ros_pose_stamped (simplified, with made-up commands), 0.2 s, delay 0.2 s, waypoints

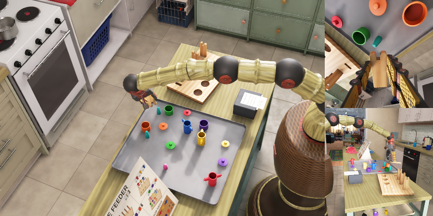R 797 -226 113, -16 -43 -89, 90 31 -31, 36. Base. Camera 557 1012 1580, 9 -63 -77, -100 -6 -7
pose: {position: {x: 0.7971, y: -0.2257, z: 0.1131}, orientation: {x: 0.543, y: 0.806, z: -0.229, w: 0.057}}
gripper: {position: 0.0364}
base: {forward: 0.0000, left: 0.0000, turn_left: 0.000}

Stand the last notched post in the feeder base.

pose: {position: {x: 0.7864, y: -0.2450, z: 0.1331}, orientation: {x: 0.402, y: 0.870, z: -0.287, w: 0.012}}
gripper: {position: 0.0265}
base: {forward: -0.0001, left: -0.0002, turn_left: 0.000}
